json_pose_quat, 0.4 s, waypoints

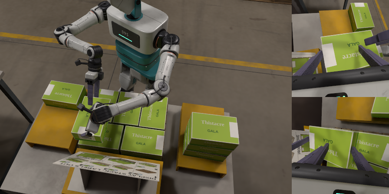R 507 71 1053, 47 21 -86, -76 -40 -51, 81. L 622 152 1057, 3 -54 -84, -89 -40 22, 128. Base. Camera 879 702 2068, -45 -34 -82, -61 79 1
{"right": {"position": [0.507, 0.071, 1.053], "rotation": [0.221, -0.823, 0.502, -0.149], "gripper": 0.081}, "left": {"position": [0.622, 0.152, 1.057], "rotation": [0.231, 0.823, -0.495, 0.157], "gripper": 0.128}, "base": [0.000, 0.000, 0.000]}

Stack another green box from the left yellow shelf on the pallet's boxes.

{"right": {"position": [0.517, 0.074, 1.002], "rotation": [0.246, -0.813, 0.502, -0.164], "gripper": 0.077}, "left": {"position": [0.611, 0.142, 1.001], "rotation": [0.258, 0.816, -0.498, 0.142], "gripper": 0.126}}
